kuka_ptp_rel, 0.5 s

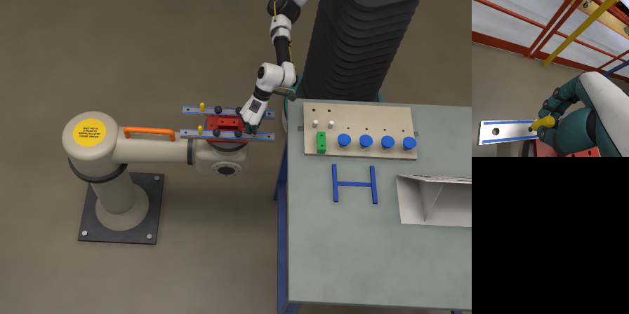R joints 13 51 72 25 -62 41, 439 -661 946, -1 1 -100, 64 -77 -1, 7, tips 16 34 124, 24 56 126, 6 57 125, -10 43 56, -22 42 51. Torso joints 441. Base. Camera 1327 -1050 2524, -44 16 -88, 30 95 2

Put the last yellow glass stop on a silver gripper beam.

PTP_REL {A1 0.42, A2 -0.87, A3 -1.24, A4 -0.62, A5 0.58, A6 -0.61}
GRIP(0.0)
